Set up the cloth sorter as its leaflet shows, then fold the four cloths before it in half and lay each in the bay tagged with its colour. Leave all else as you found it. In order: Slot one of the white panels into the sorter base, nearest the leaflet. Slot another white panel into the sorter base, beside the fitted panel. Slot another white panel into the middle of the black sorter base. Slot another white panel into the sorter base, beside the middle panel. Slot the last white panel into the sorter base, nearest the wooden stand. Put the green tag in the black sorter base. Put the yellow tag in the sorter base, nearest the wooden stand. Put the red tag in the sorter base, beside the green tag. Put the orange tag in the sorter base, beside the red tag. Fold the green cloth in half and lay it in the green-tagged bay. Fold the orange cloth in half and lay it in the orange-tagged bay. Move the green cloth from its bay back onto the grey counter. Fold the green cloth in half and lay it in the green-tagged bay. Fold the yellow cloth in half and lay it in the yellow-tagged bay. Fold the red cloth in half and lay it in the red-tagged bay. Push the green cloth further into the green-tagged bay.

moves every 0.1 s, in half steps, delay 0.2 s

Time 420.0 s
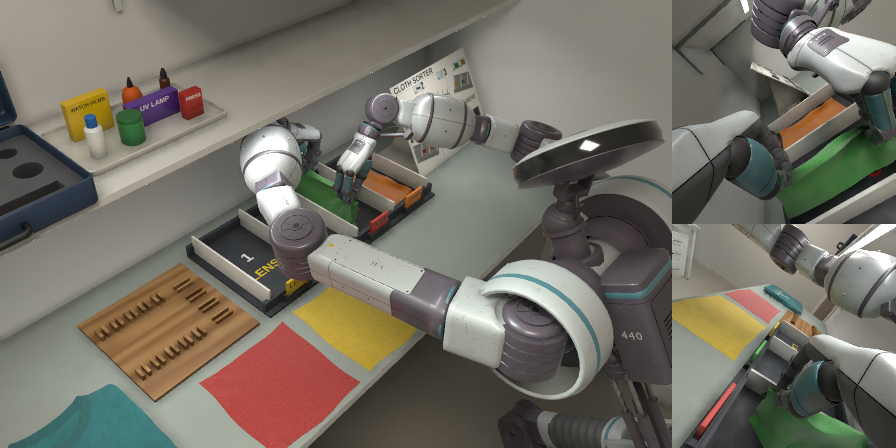C539 R517756596492599492434489425000t525555653i530576653m505562655e644726622 L485750624503599511434510425000t521449652i529433654m506438653e488710494

R474506472 L474510472492500506500e492492488
R474506472 L474512474492500508500e492492488
R476506474 L474512474492500508500e492494488
R476506474502500500500 L474510474492500506500e492492488
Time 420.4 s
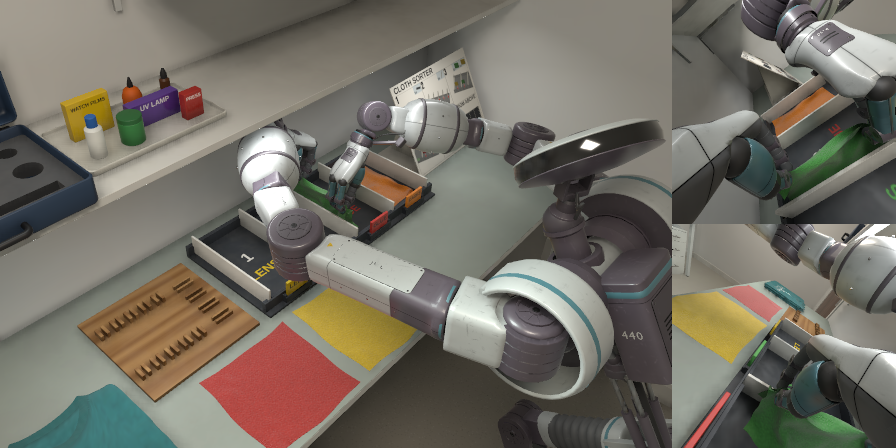C539 R512759591494600493434491425000t525555653i530576653m505562655e640727621 L480753618497600504434502425000t521449652i529433654m506438653e486708491

R474506472 L474512474492500506500
R476510474 L474514474492500508500
R476512476500500498500e476498494 L474514474492500508500
R478514476502500498500 L476516474490500510500
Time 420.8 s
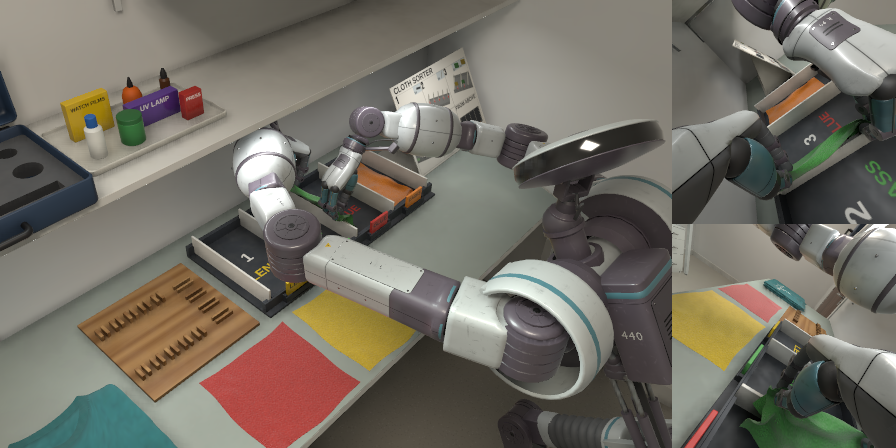C539 R507760585494600494434492425000t525555653i530576653m505562655e634728620 L475756612492600499434494425000t521449652i529433654m506438653e485707489

R480512478 L476518476488500510500
R482516478502500498500 L478522478488500510500
R482518482502500498500 L478522478488500512500i500517493
R484518482502500498500 L478524478490500512500
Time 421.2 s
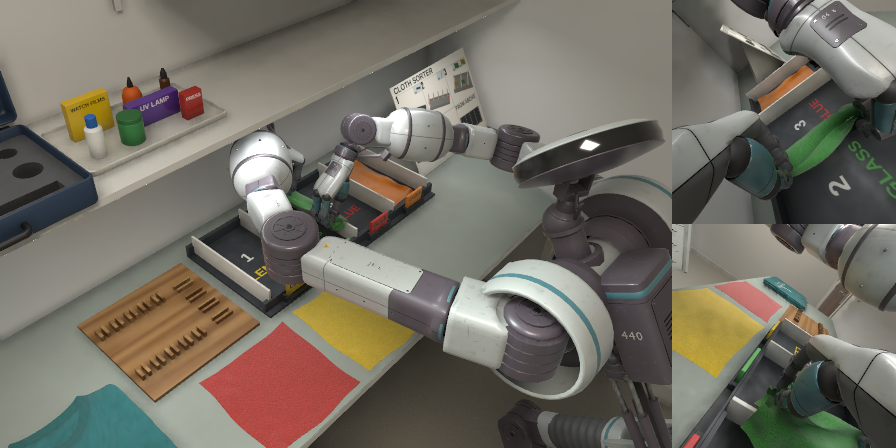C539 R502763580496600495434493425000t525555652i530576653m505562655e629728618 L469759606486599492435485426000t521449652i529433654m506438653e484706487

R484518482502500498500 L478524478490500510500
R484520482504500498500 L480526478490500508500
R486522484504502498500 L480528480492500508500
R486522484504502498500 L480528480492500508500e498500496
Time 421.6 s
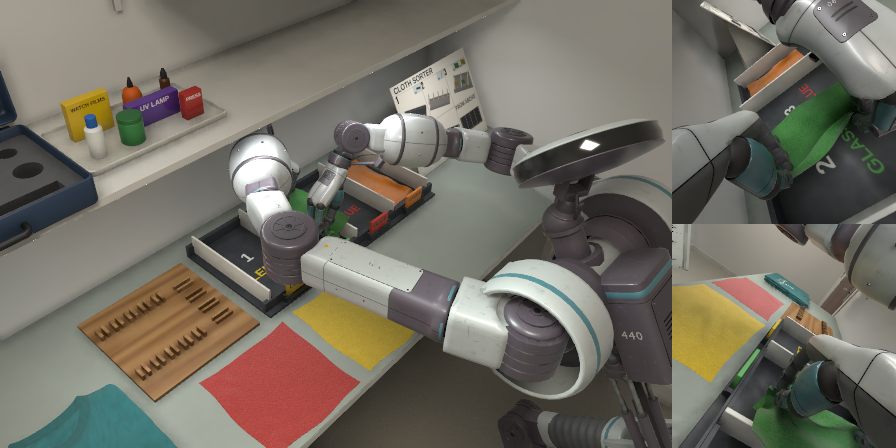C539 R499766576497600497434496425000t525555652i530576653m505562655e625729617 L465764601479596484436474428000t522449652i530433655m506438653e483706486

R486522486504500496500 L482528480494500506500e496500494
R488520486 L482526482496500504500e496504492
R490520488 L484526484e494510492
R494516492 L488520488
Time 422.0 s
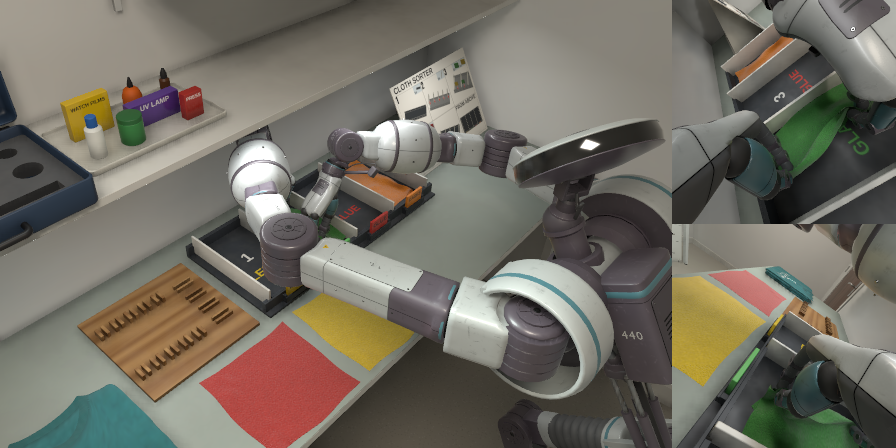C539 R496771573500600500434499425000t525555652i530576653m505562655e620729615 L461770596474594478438467429000t522449652i530433655m506437653e483706485

R496512494 L490516490
R498506498
L498506498
hold
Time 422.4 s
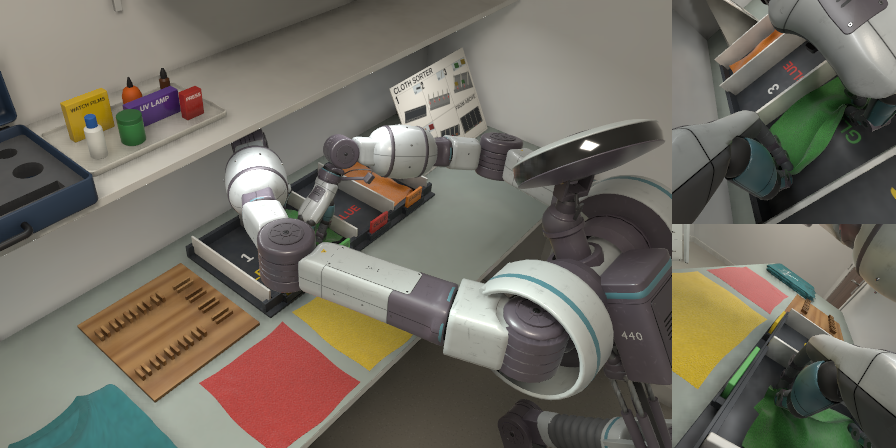C539 R494774571500600500434500425000t525555652i530576653m505562655e618731614 L458774593474594477438466429000t522449652i530433655m506438653e482708483

hold
L498502502
R502500502 L500500502
R504496502e504490504 L502498504
R506490504 L502494504
R506482506 L504490506502500500500
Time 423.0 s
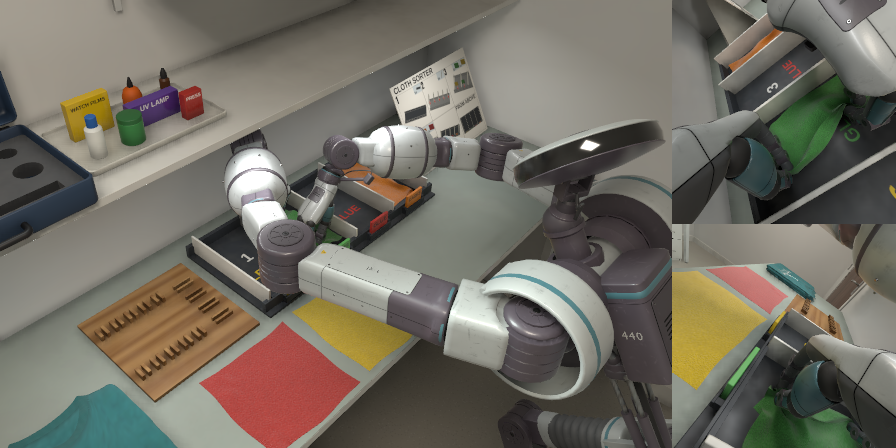C539 R494774571500600500434500425000t525555652i530576653m505562655e618731614 L458775593474594477438466429000t522449652i530433655m506438653e482708483

R508478508 L506488506502500498500
R508476508 L506488506
R508476508 L506486506502500498500
R508474508 L506486508
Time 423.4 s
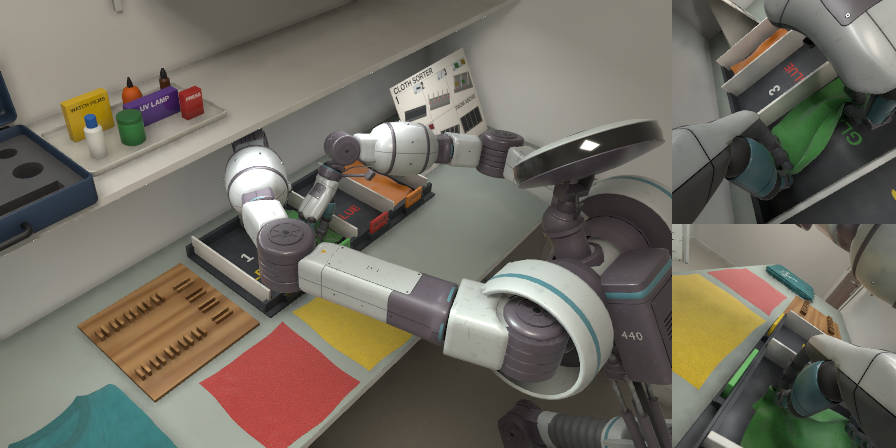C539 R495771572500600500434500425000t525556652i530576653m505562655e619729614 L459773594474594478438466429000t522449652i530433655m506437653e482708483

R508474508 L506486506
R508474508 L506486508502502498500
R508474508 L506484508
R508474508 L506486508502500498500
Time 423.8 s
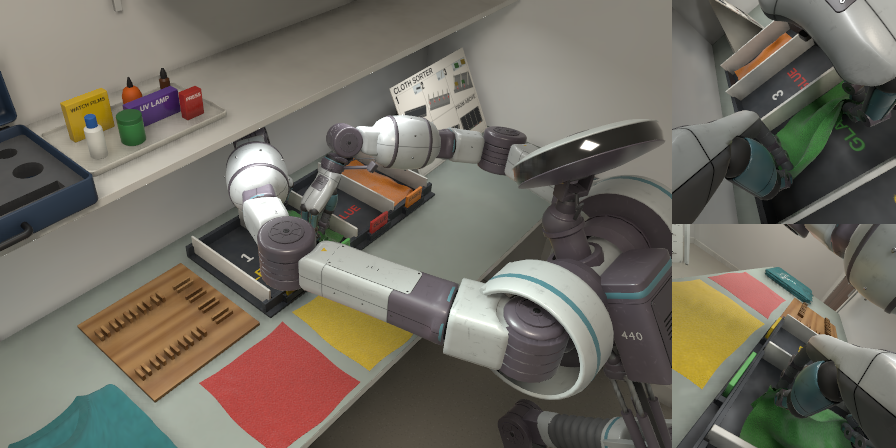C539 R496766574500600500434500425000t525556652i530576653m505562655e620727615 L460770595475594479438468429000t522449652i530433655m506437653e482707484

R512476512 L508488508504500498500
R514480514e514484508 L510488510504500498500
R516488516 L514488514504500498500
R518494518 L516490518504500496500e506494510
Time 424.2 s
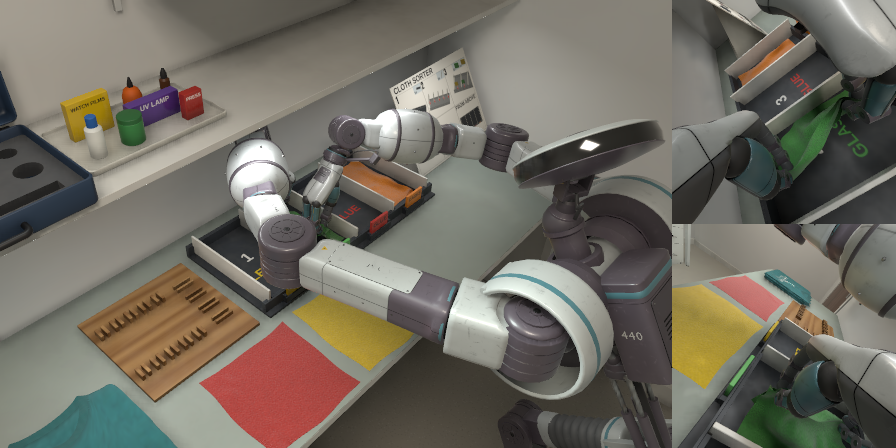C539 R498762575500600500434500425000t525556652i530576653m505562655e621725616 L462767597476595481437470428000t522449652i530433655m506438653e482706484

R520498520 L516494518504500496500e506496512
R518502520 L514496516504500498500e504500510
R512514514502500498500 L510504512504500498500e502506506
R506520506504500496500 L506508508e500506504
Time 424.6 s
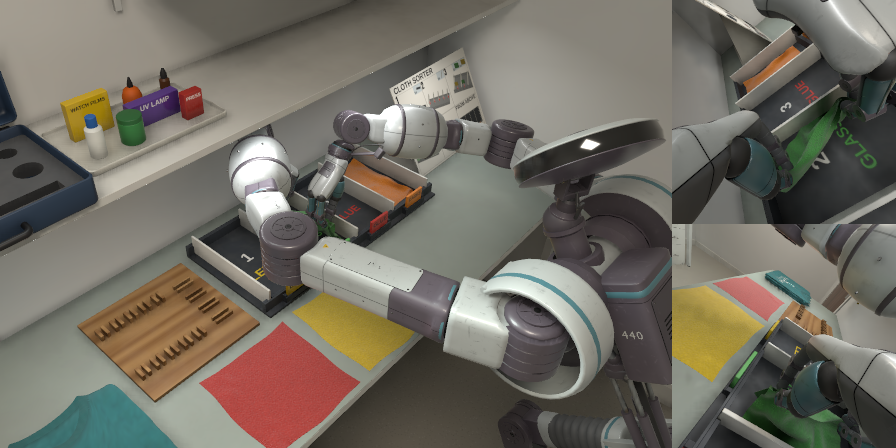C539 R501760579500600500434500425000t525556652i530576653m505562655e625723618 L465765600479596483436473428000t522449652i530433655m506438653e483705485

R500524500504500496500 L500514502e498506502
R496524496504500496500 L498516498
R494522492504500496500 L494514494498500500500
R492520488504500496500 L492514492498500502500
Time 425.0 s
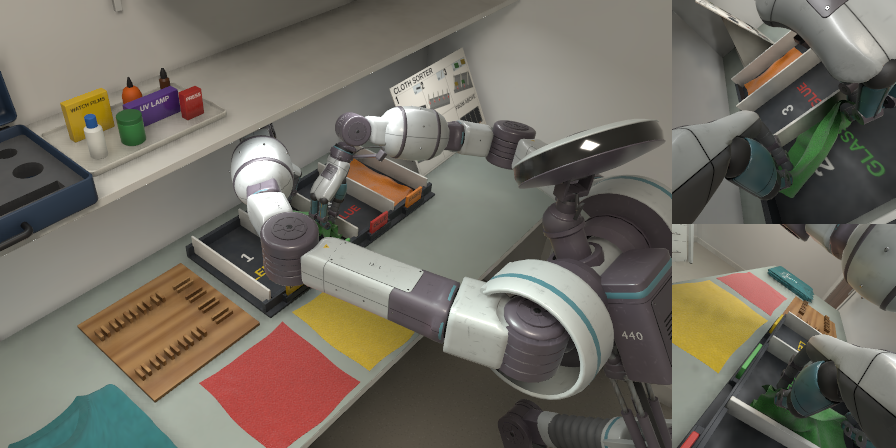C539 R502764581502600502434503425000t525556652i530576653m505562655e626724618 L466767602479597484436474427000t522449652i530433655m506438653e483706486

R490520488 L490516490498500504500
R490520488502502498500 L486516488496500504500
R488518486502502498500 L486516488
R488518484502500498500 L486514488496500502500
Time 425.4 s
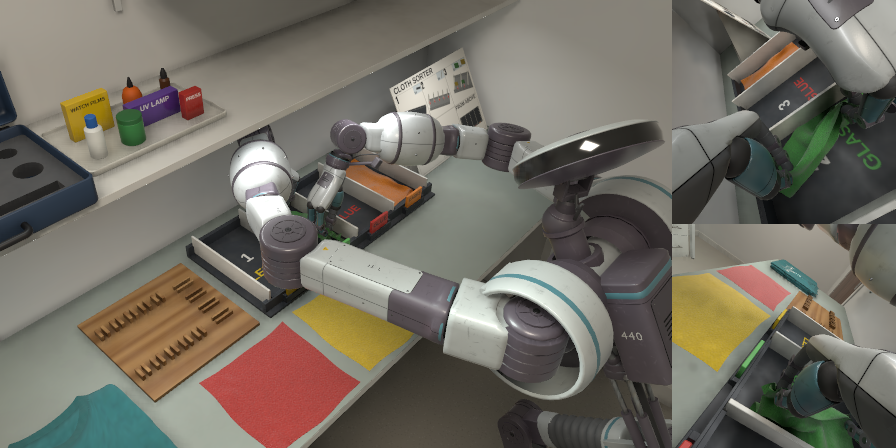C539 R501769579504600504434506425000t525556652i530576653m505562655e623726617 L464770600478596483437473427000t522449652i530433655m506438653e483708485

R488516482502500498500 L484512486498502504500
R488516482502500498500 L484512486498502504500
R488512484502500498500 L486512488498500502500
R490512488e488496496 L488510490498500502500
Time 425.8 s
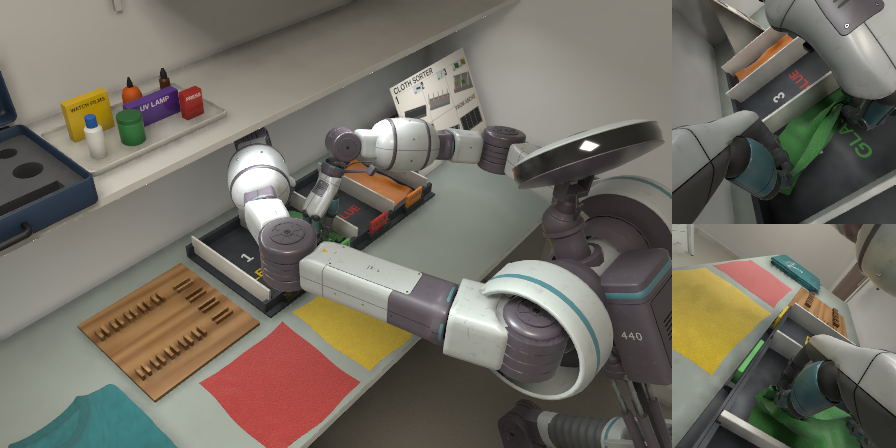C539 R498772576506600506434508425000t525556652i530576653m505562655e619727615 L462773597476595481437470428000t522449652i530433655m506438653e482708484

R492508492 L490506492498500502500
R494506494 L492504494
R498504496
hold
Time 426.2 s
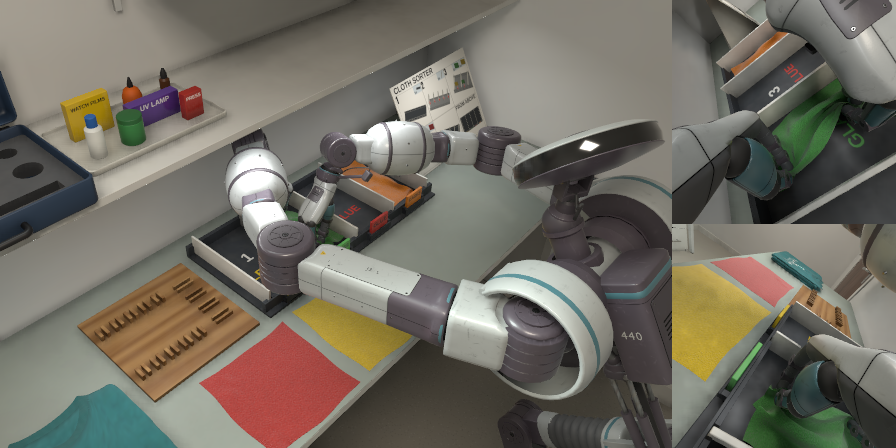C539 R496774573507600507434509425000t525556652i530576653m505562655e616726614 L459774594475595479437468429000t522449652i530433655m506437653e482709483

R500504500502500500500
hold
hold
R502494500498500502500 L498492502504500498500
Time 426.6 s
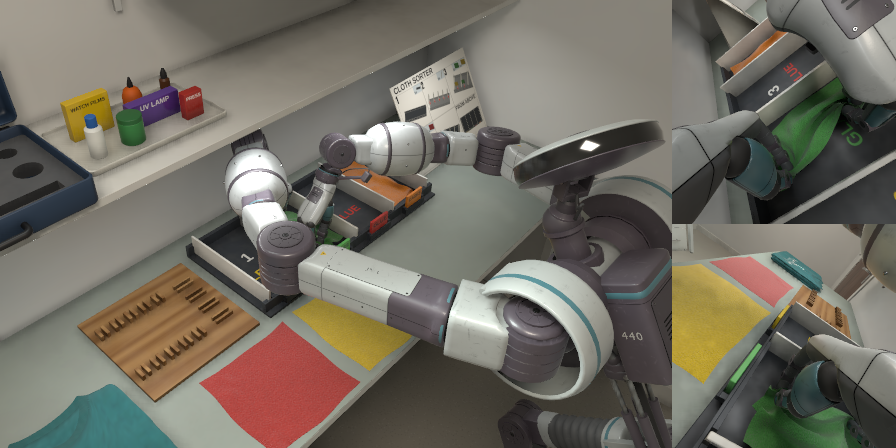C539 R495775572506600507434510425000t525556652i530576653m505562655e616727614 L459775594475594479437467429000t522449652i530433655m506438653e482709483

R504484502496500504500 L500480504508500494500
R504470502492500506500 L500464504512500490500
R504458502490500506500 L502452506516500486500e490494480
R506448504490502508500 L504440506520500482500e486494478
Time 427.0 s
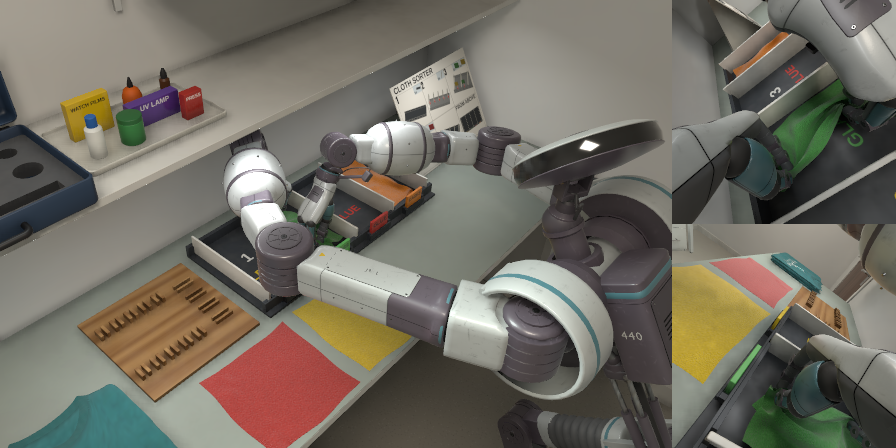C539 R495773572505600506434508425000t525556652i530576653m505562655e616727614 L459773594477595481437470428000t522449652i530433655m506437653e481709481

R506442506488502510500 L506434508522500478500e488498474
R506440504488500512500 L506432508524500476500e488504474
R504438506488500512500 L504428508526500476500e488506476
R506442504488500512500 L506430508526500476500e490510476
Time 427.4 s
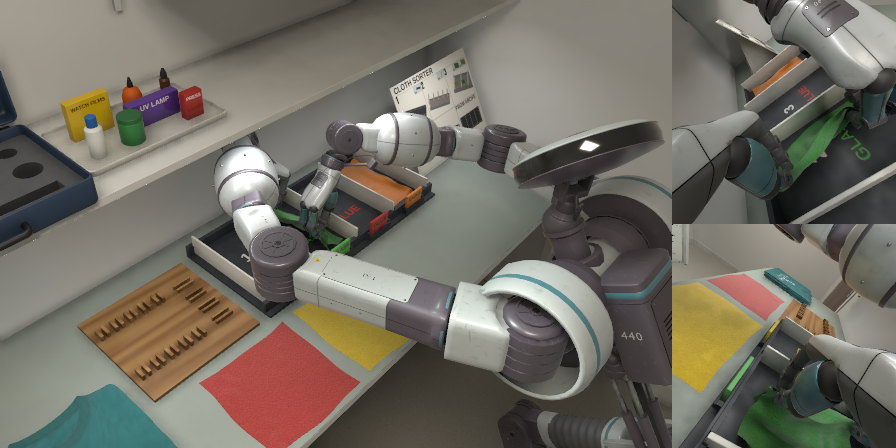C539 R496763573499600499434499425000t525556652i530576653m505562655e620726616 L461762596488599494434488426000t522449652i530433655m506438653e479708477

R508442504486500512500 L510432506524500476500e490508480
R518446500488500510500 L520438502522500478500e490514474
R530452496490500508500 L532444498520500482500e488516468
R546464488492500506500 L546458490516500486500e486516462
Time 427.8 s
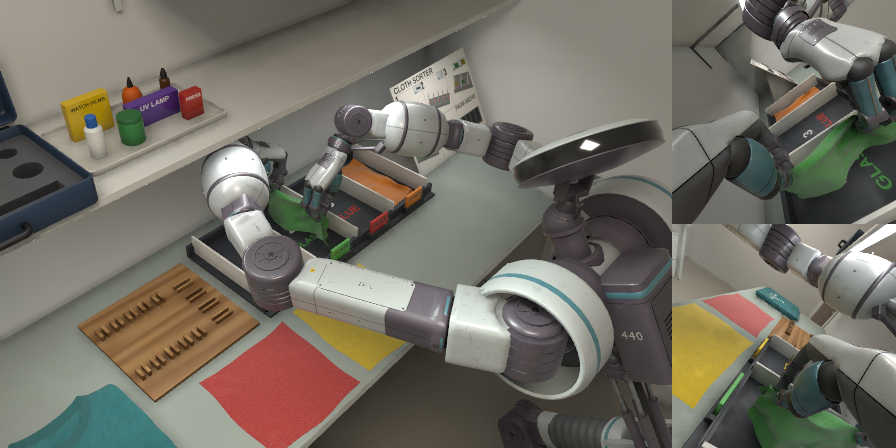C539 R497750573490599490434486426000t525556652i530576653m505562655e624725617 L463747599504599512434512425000t522449652i530433655m506438653e477710471

R558480482494500504500i499488496 L558474484510500490500e486514458
R564490478 L566490480e486508460
R566498478 L568496480e488504464
R566502478 L568500478e490504468
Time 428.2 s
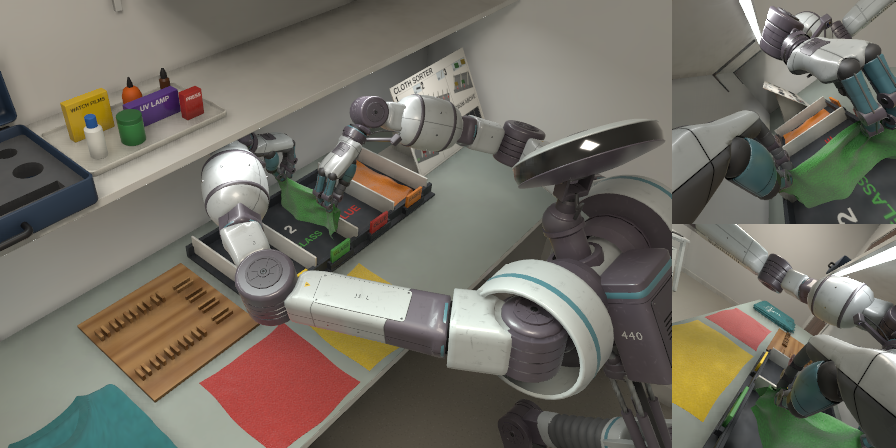C539 R505742571485598484435479427000t525556652i530576653m505562655e634725620 L472738598513596523436526427000t522449652i530433654m506438653e474712463

R566502478 L568498478500502498500e492502472
R566500476 L566498476
R566500476 L568498478
R566500478e558498502 L568500478
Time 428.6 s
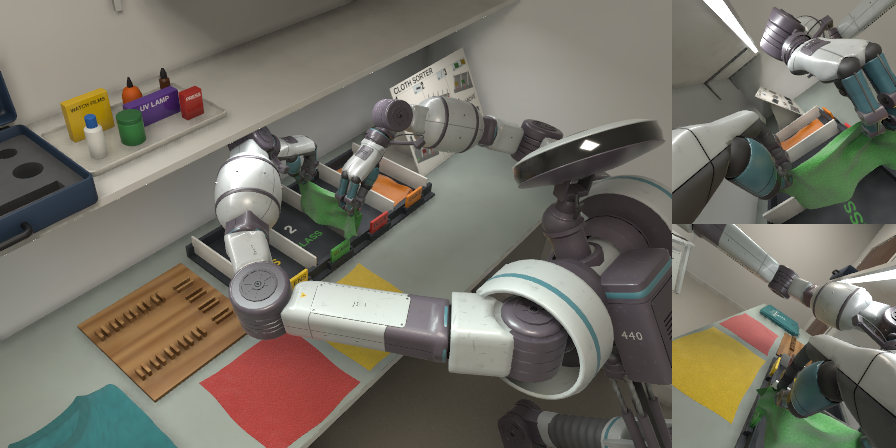C539 R520742567485598484435478427000t525556652i530576653m505562655e647726622 L487738594514596524436527428000t522449652i530433655m506438653e472713456

R566502478e560494502 L568500478498500498500
R566502478e560492500 L566498478
R564502476e558496498 L566498476
R564500478e558496496 L566498478
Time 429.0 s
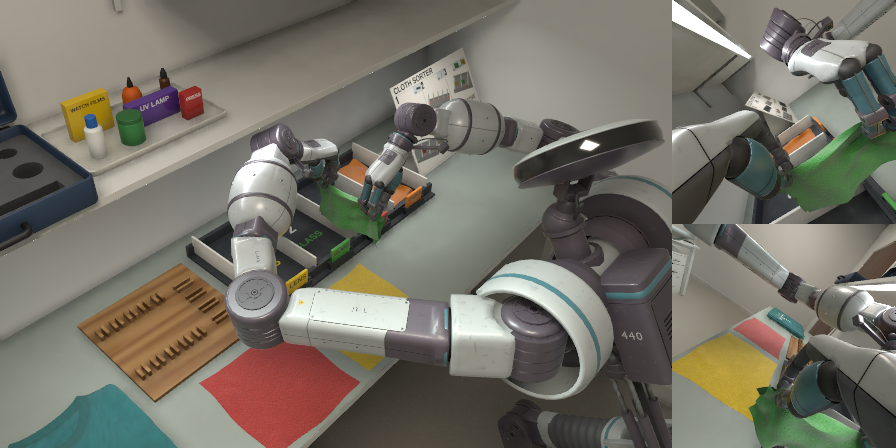C539 R534742562485598484435478427000t525556652i530576653m505562655e660726623 L501738590514596523436527428000t522449652i530433655m506438653e471713451

R566502478e558494494 L566500478
R566502478e562492494 L566500480
R566504480500500498500 L568502480498502498500
R566506484502500496500 L568506484496502500500e500490504
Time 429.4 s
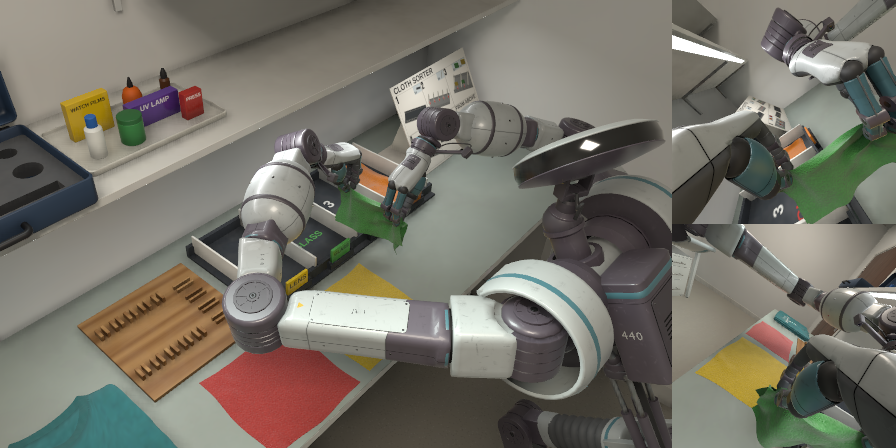C539 R548742558485598484435478427000t525556652i530576653m505562655e673724623 L515738585514596523437527427000t522449652i530433655m506438653e470712447

R566510488502498496500 L568506490496500502500e502482512
R568514492504498494500 L568510494494500504500e504480522
R568518496506500492500 L568514498492500504500e506482532
R564522502508500492500 L566518502490502506500e508478540
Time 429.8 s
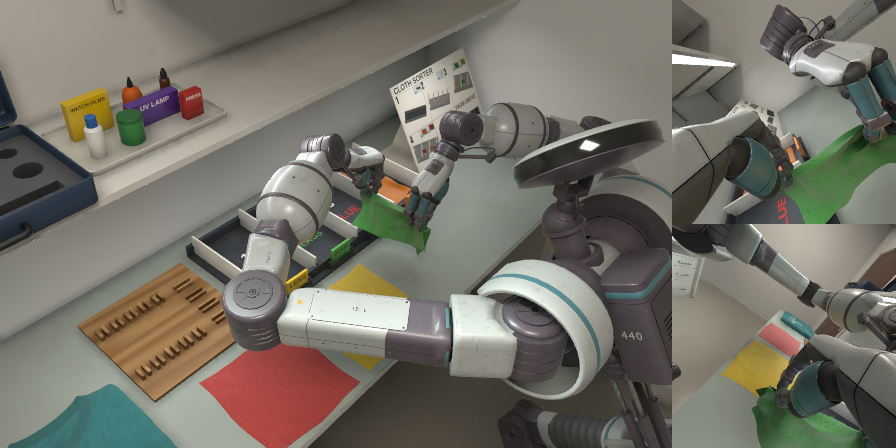C539 R562743555486598485435480427000t525556652i530576653m505562655e687722621 L530738582514597521436525427000t522449652i530433655m506438653e470709448

R562524506508500490500 L564518506490502508500e512476550
R562526510508500490500 L564520510488500508500e514476554
R560528510510500490500 L562522512488500508500e518478560
R552526510510500490500 L556520512490500508500e518478554
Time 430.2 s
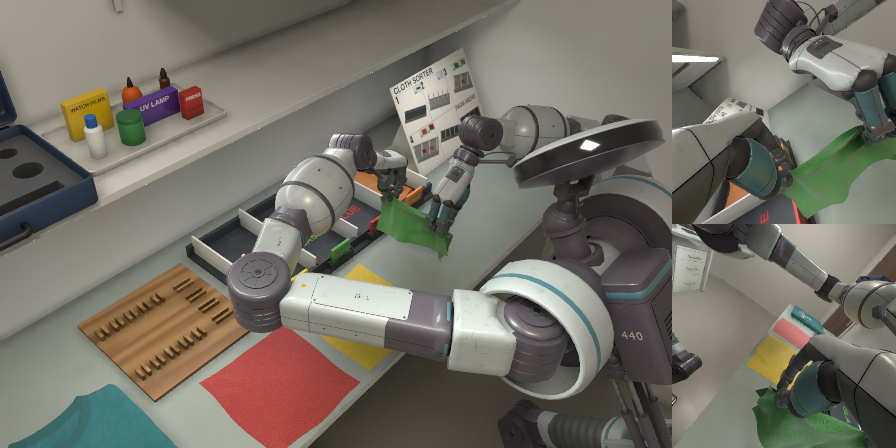C539 R576748555491599491434488426000t525556652i530576653m505562655e700719618 L544742582510599514435517426000t522449652i530433655m506438653e472705456

R544520508508500490500 L546518510492500506500e518482548
R534514506506500492500 L534512506494500504500e514486536
R524512504 L524510504494500504500
R512506502502500498500
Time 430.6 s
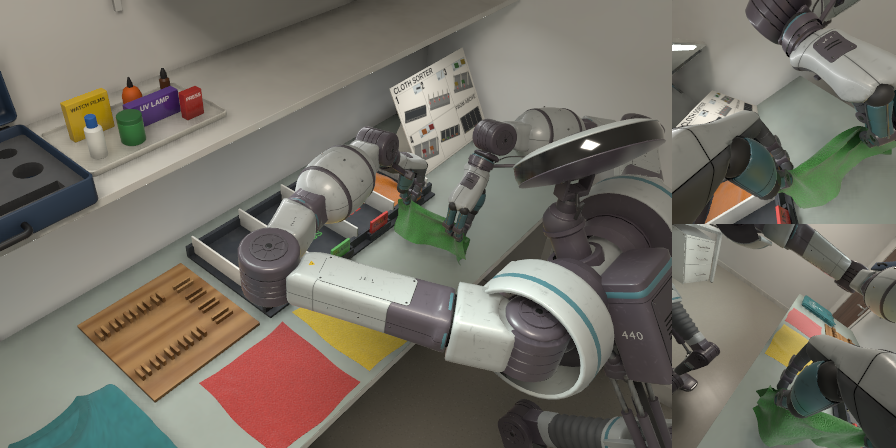C539 R588753558498600498434497425000t525556652i530576653m505562655e709716615 L555746585505600506434508425000t522449652i530433655m506438653e475700467

L504500502
hold
hold
hold
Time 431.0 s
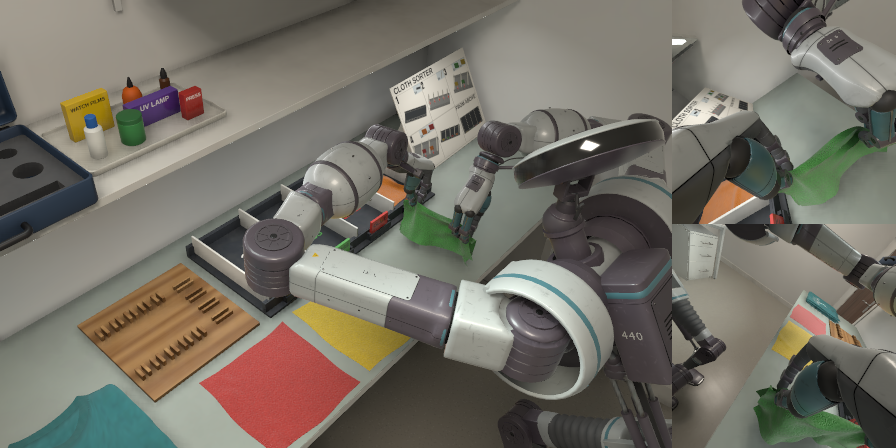C539 R591755559499600500434500425000t525556652i530576653m505562655e712715614 L559748586503600503434504425000t522449652i530433655m506438653e477699471

hold
hold
hold
hold
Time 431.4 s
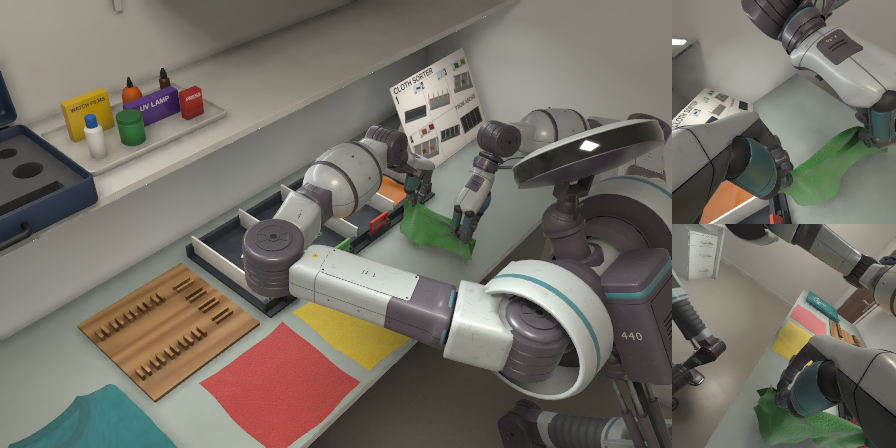C539 R591755559500600500434500425000t525556652i530576653m505562655e712715614 L559748586503600504434505425000t522449652i530433655m506438653e476699471

hold
hold
hold
hold
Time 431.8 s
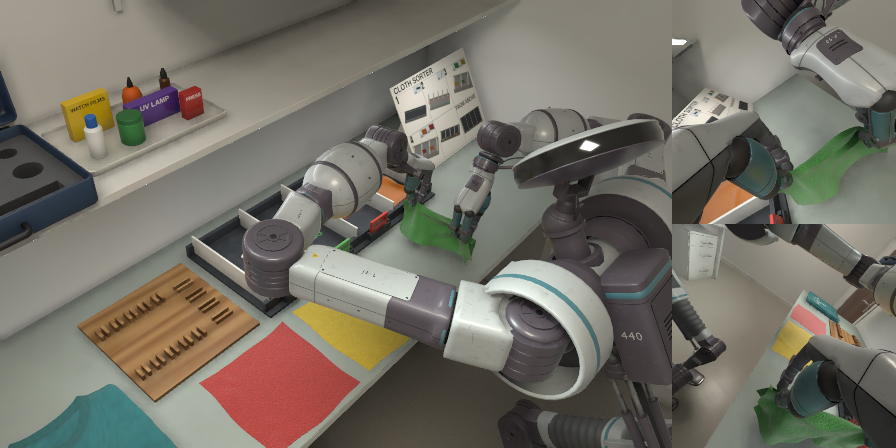C539 R591755559500600500434500425000t525556652i530576653m505562655e712715614 L559748586503600504434505425000t522449652i530433655m506438653e476699471

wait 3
R500504498 L498502498
R498510498 L496506496
R496514496 L496512494m500507497
R494518494 L494516494
R492520490 L490518492498500500500
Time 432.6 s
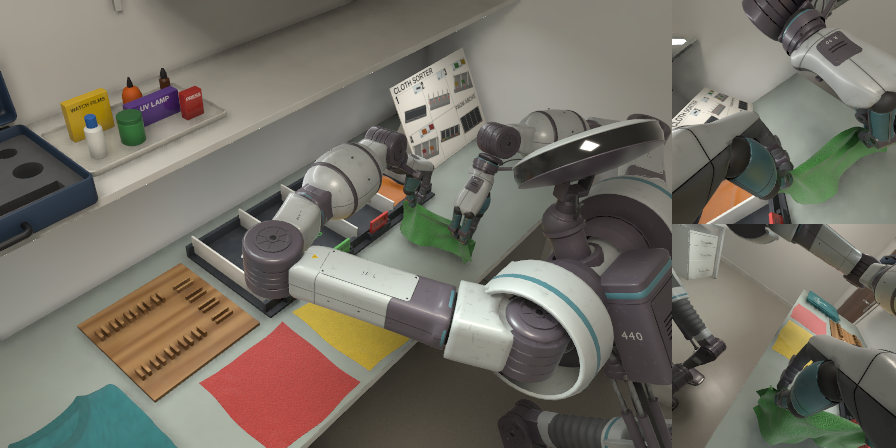C539 R591756559500600500434500425000t525556652i530576653m505562655e712716614 L558749585503600504434505425000t522449652i530433655m506438653e476699471

R488522488 L488518488
R486520484 L488514486
R484518482 L488512486
R482514480 L486510486
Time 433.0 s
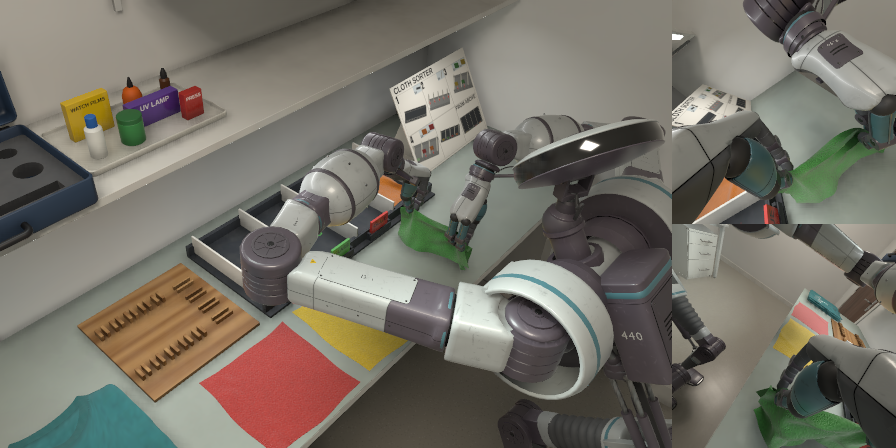C539 R589760556500600500434500425000t525556652i530576653m505562655e710718614 L556752583503600503434504425000t522449652i530433655m505438653e475702468

R482514482 L486510486
R482514482 L486508486498500502500e494496484
R482514480 L488510484e496496486
R482514480 L488510486e494500482
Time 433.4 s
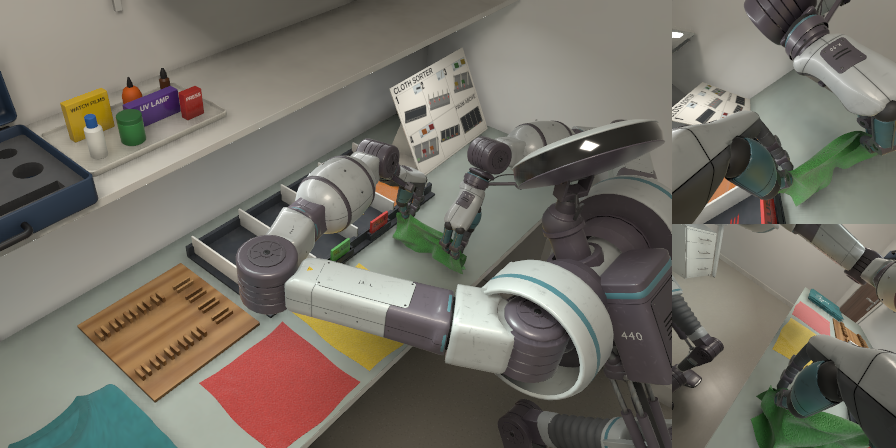C539 R585764552500600500434500425000t525556652i530576653m505562655e704721616 L554754580503600503434504425000t522449652i530433655m505438653e474703464

R484516482 L488510486
R490520492 L492514492
R500524502 L500518500
R508524510 L508522506
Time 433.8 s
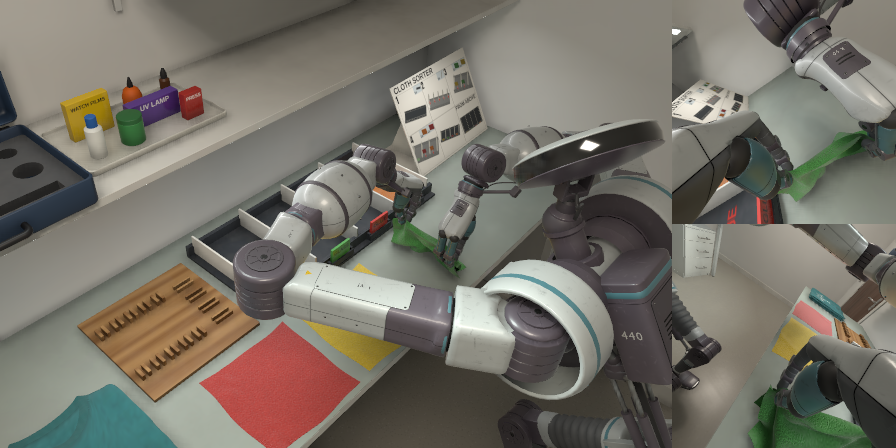C539 R581767549500600500434500425000t525556652i530576653m505562655e698725618 L551757576502600502434503425000t522449652i530433655m505438653e473703461

R514522516 L512520510
R516518518 L514516512
R518516518 L514514514
R516516518 L514514514
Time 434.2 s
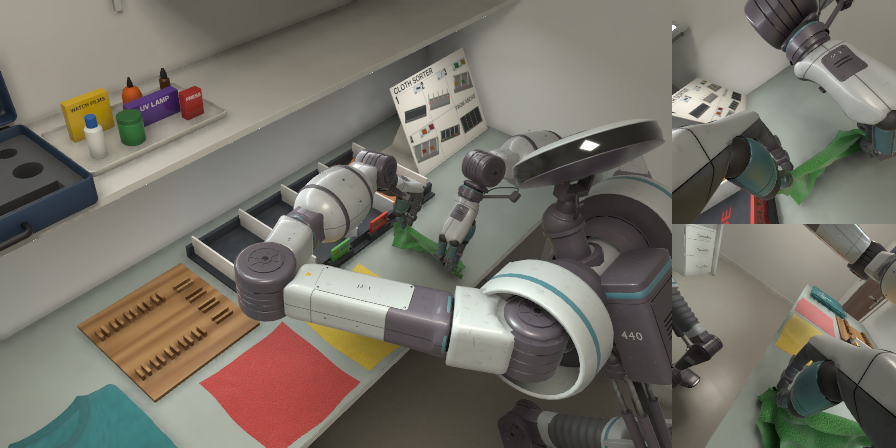C539 R583772551500600500434500425000t525556652i530576653m505562655e701726617 L553761578502600502434503425000t522449652i530433655m505438653e473706462

R516516520e526488490 L514516514
R516514518e524484492 L514514514
R514512514e516490492 L510510512
R510510510 L508508508
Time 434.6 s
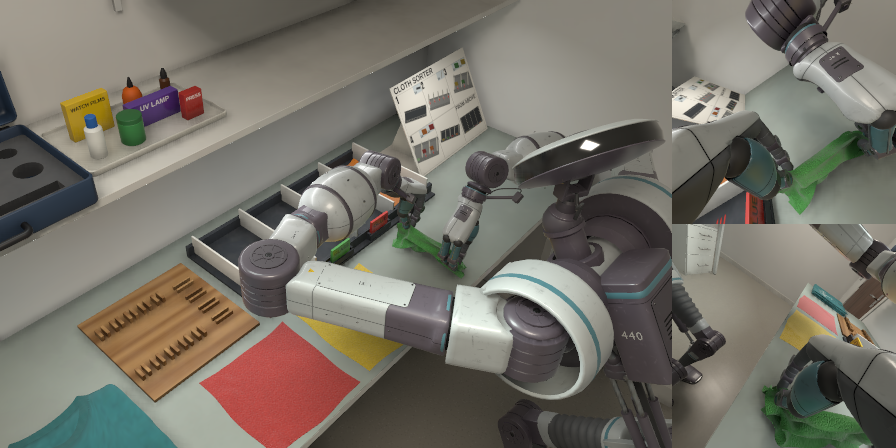C539 R586775555500600500434500425000t525556652i530576653m505561655e707724615 L556764581502600502434503425000t522449652i530433655m505438653e475707466

R506508508 L506506506
hold
hold
hold
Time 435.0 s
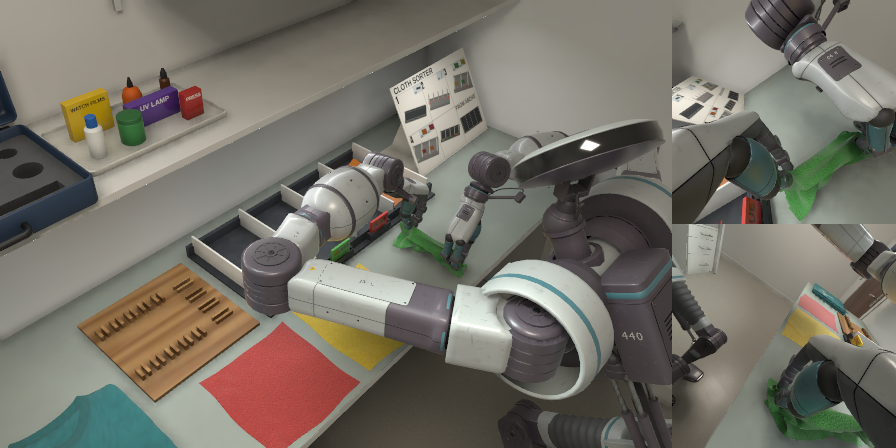C539 R588776557499600500434499425000t525556652i530576653m505561655e710723613 L557766583502600502434503425000t522449652i530433655m505438653e476708469

hold
hold
R502496502 L502494502
R504488504 L504490504e502488506
R506480506 L506482508e502484508
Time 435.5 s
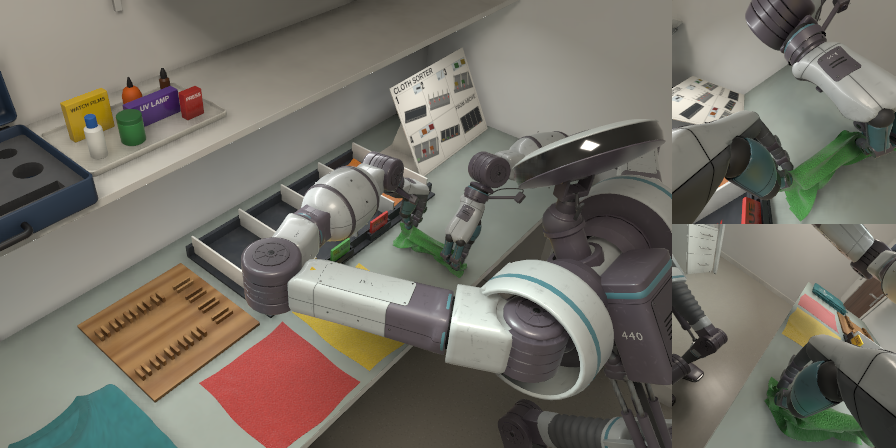C539 R588776557500600500434499425000t525556652i530576653m505561655e710723613 L557766583502600502434503425000t522449652i530433655m505438653e476708469

R508472508 L506478510e502486508
R510464508 L508470510e506484514
R512460510 L510466512e506482514
R514458510 L510466512e506482514
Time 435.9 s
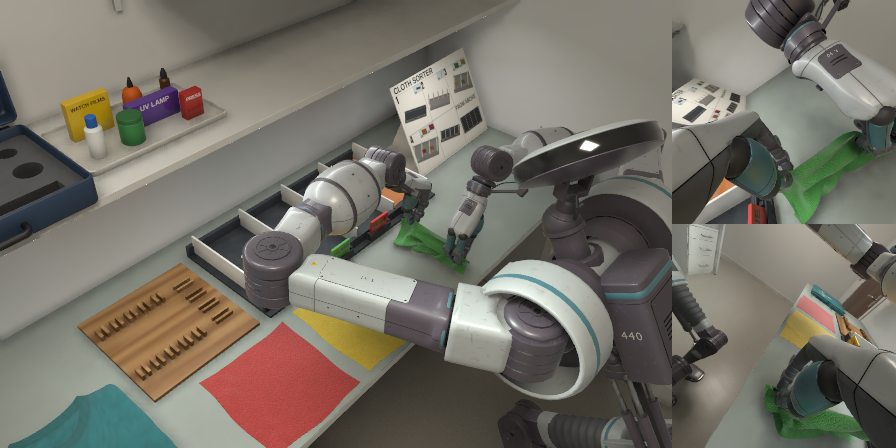C539 R590772559499600500433500425000t525556652i530576653m505561655e712721613 L558762584502600502434503425000t522449652i530433655m505438653e476706471

R512458512 L510468512e506482514
R512458512 L510466514e506482514
R512458512 L510464514e508478516
R514460514 L514468516
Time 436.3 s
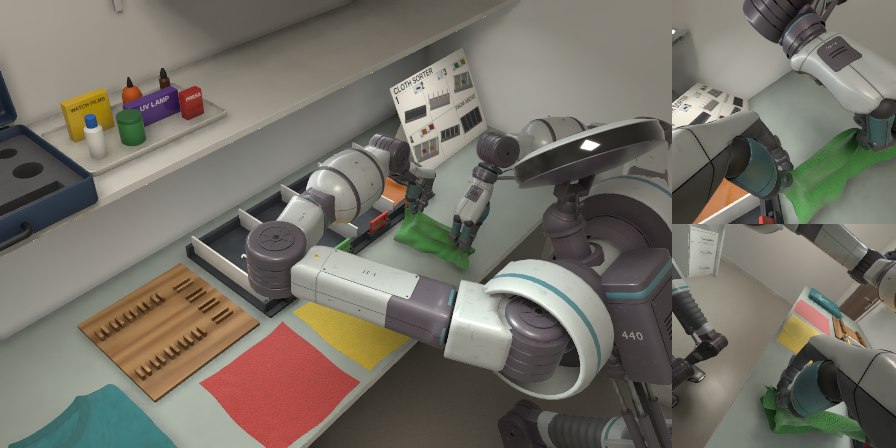C539 R592763561499600500434500425000t525556652i530576653m505561655e715717612 L560754587502600502434503425000t522449652i530433655m505438653e477702474

R518464518 L516472518
R524476524 L518480522
R528486530 L520488526
R530496532 L524496528
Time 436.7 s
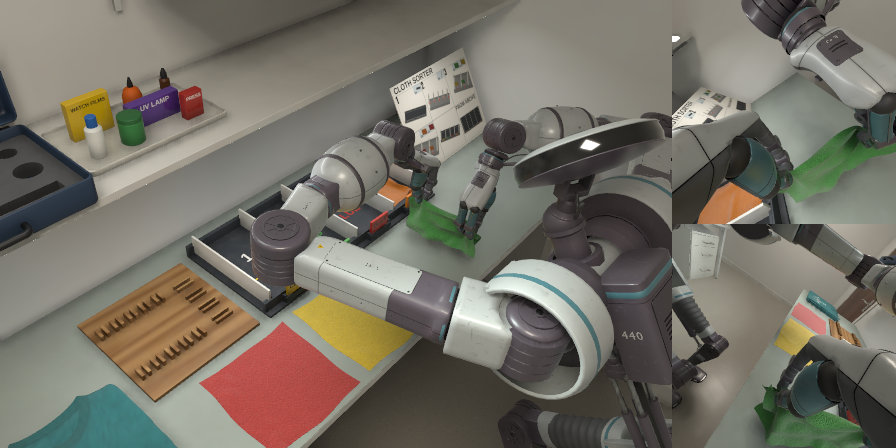C539 R596755564499600500434500425000t525556652i530576653m505561655e719713610 L563748591502600502434503425000t522449652i530433655m505438653e479698478

R532500532 L524500528
R532504532 L524502528e518496532
R530504532 L522504526e516496528
R524514526 L516512520t503477491e512500520
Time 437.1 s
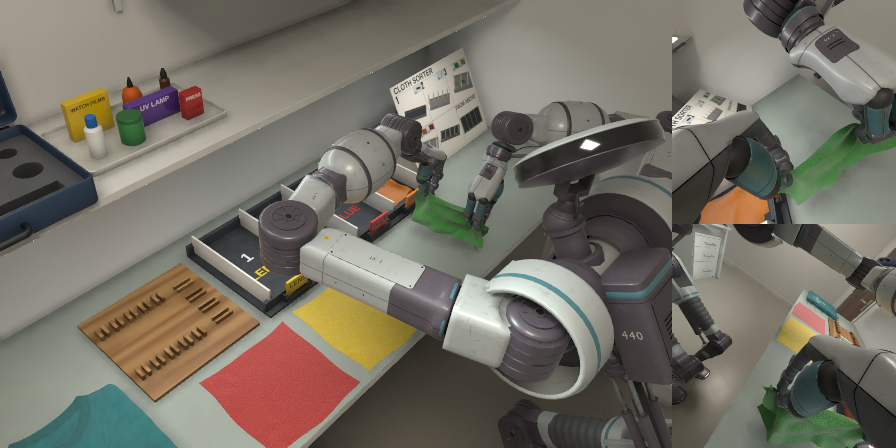C539 R602754571499600500434499425000t525556652i530576653m505561655e727709606 L568747597502600502434503425000t522449652i530433655m505438653e483698484

R516524516498500500500 L506524510500500502500
R504532502496500502500 L494532496498500502500
R492534490496500504500 L486536486498500502500i499518493
R486534482496500504500 L480534480
